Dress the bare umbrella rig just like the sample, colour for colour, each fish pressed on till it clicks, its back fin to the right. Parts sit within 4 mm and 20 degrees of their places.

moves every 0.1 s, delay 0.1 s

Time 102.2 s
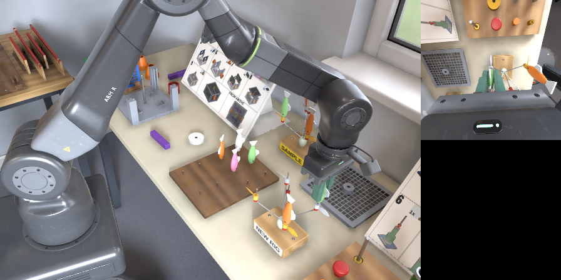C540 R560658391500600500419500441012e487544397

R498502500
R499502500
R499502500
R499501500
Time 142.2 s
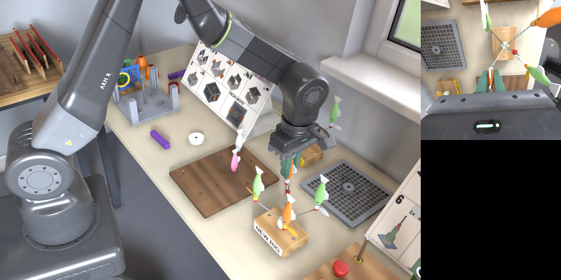C540 R547660411500600500419500442012e478539406

hold
hold
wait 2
R499497500
R499493500
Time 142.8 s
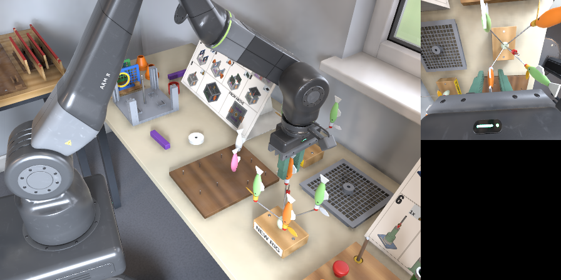C540 R547660411500600500419500441031e478539406

R499488500
R498483499
R499478499
R500474499
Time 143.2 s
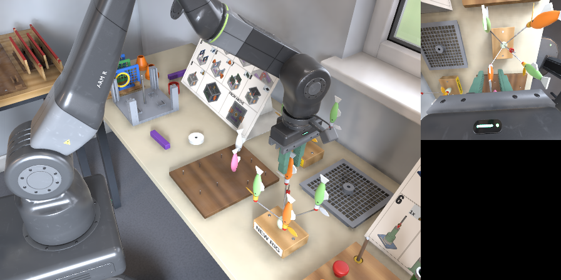C540 R546654411500600500419500441031e476537405

R500471499
R498471500
R496473506500499500500
R494478513500496500500
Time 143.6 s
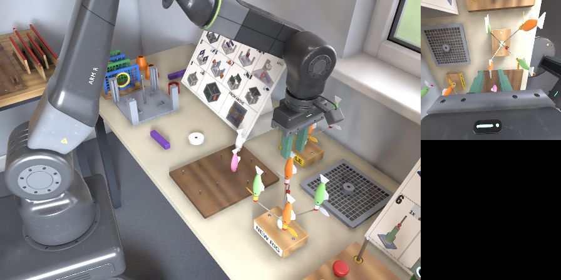C540 R546642411500600500419500441031e470533403

R490489520500490500500
R487499524500484500500
R487505526500481500500
R488507526500481500500
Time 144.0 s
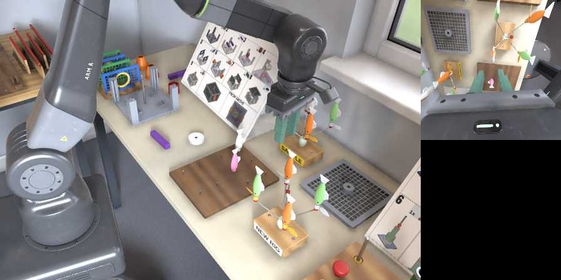C540 R542639420500600500430500428031e465531405

R487507526500481500500
R486507526500481500500
R487507526500481500500
R488508525500482500500
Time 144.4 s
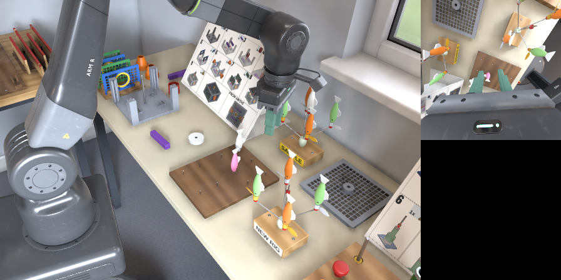C540 R537642431500600500454500411031e463531410

R488510524500482500500
R488511524500481500500
R489511525501481501500
R490511526501481501500
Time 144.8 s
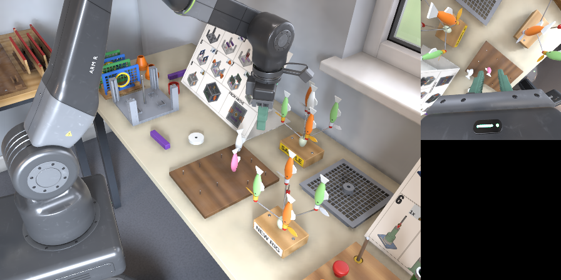C540 R532647442500600499480499402031e463533415

R490511526500482500500
R490512525500482500500
R489512525501481500500
R489512525501481500500
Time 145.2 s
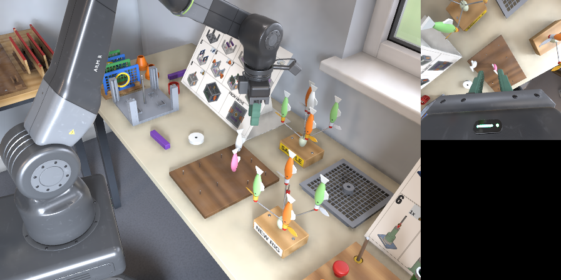C540 R529652454500600500508500400031e463535421

R490512525500481500500
R491512525500482500500
R492515523500487500500
R492518521501492500500
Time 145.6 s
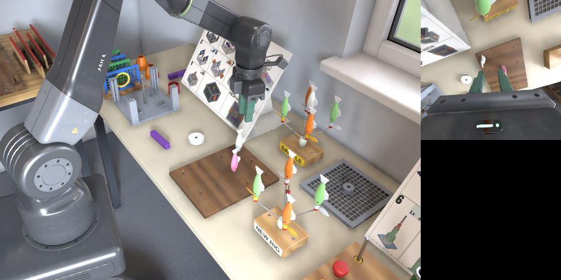C540 R525657463500600499532500405031e464538428

R493524515501496500500
R495527508
R498529502
R499530500
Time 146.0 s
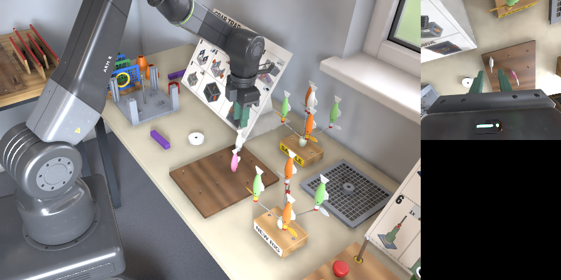C540 R522669471500600500539500408031e466543436

R499529498
R499526498
R500521499
R500517500
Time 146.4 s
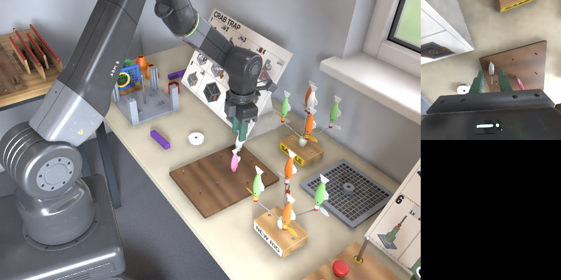C540 R522681470499600500539500408031e471550441

R500512499
R499507499
R499503499
hold
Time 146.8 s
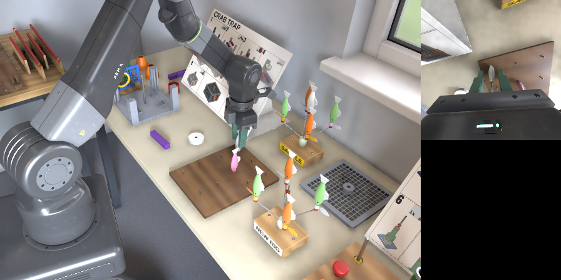C540 R522686470499600500539500408031e474553443

R500499499
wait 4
R500500499
R500501498
R500503498
R500505499
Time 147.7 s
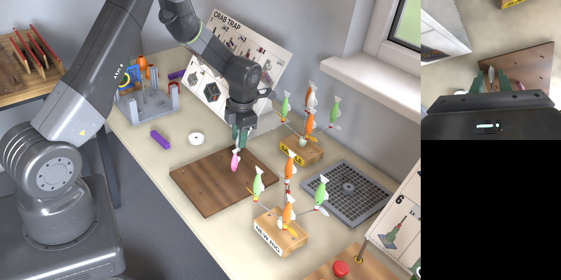C540 R523686470500600500539500408031e474554443

R500506499
R500505499
R499503499
R499502499
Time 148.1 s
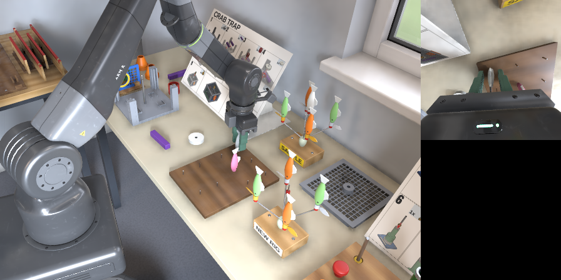C540 R523689470500600500539500408031e475555444

hold
hold
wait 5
R500499499500499500468
hold
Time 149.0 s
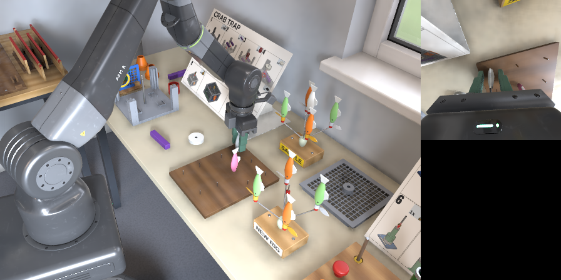C540 R523690470500600500539500408031e475555444

hold
hold
hold
hold
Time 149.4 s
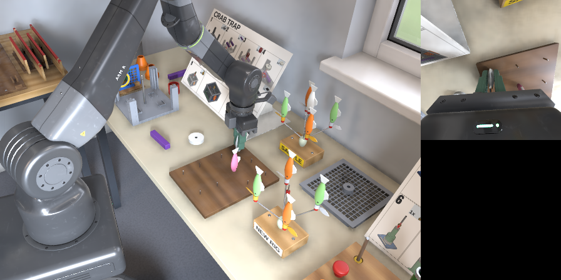C540 R523689470499600500540500408013e475556444

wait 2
R499497499
R499495499
R499493499
R499492498
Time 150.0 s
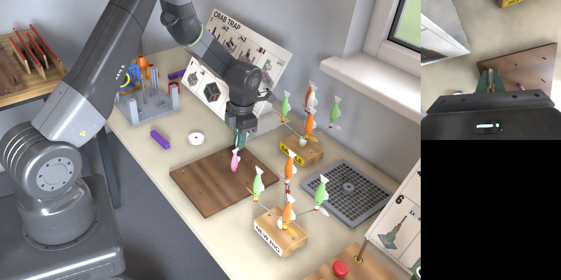C540 R523688470500600500540500408012e475555444

R499490498
R499488499
R499486500
R500485500
